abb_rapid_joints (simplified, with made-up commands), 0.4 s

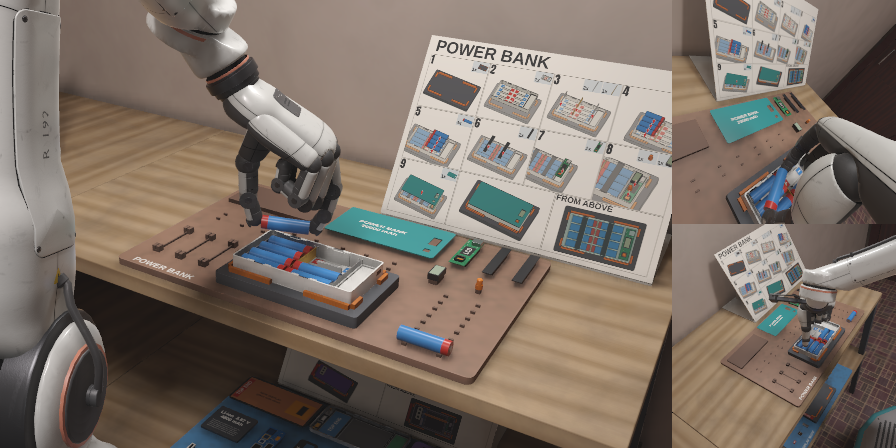R joints -12 7 112 -56 71 84, 576 1 88, 2 10 -99, 30 -95 -9, 39, tips 21 25 177, 21 106 178, 9 64 89, -14 60 80, -31 60 72. Torso joints 386. Camera -298 -366 527, 86 29 -43, 34 -94 4
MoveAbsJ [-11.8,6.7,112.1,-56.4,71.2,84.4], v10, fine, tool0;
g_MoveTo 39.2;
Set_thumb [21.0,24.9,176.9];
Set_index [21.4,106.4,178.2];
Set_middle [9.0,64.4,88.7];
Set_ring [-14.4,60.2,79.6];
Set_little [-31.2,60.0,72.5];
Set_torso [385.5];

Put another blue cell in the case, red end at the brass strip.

MoveAbsJ [-5.5,10.7,107.1,-55.8,84.9,90.0], v200, fine, tool0;
g_MoveTo 23.9;
Set_thumb [22.3,34.5,175.8];
Set_index [22.3,96.7,177.0];
Set_middle [9.1,64.5,88.6];
Set_ring [-14.7,60.6,79.2];
Set_little [-30.4,59.5,72.8];
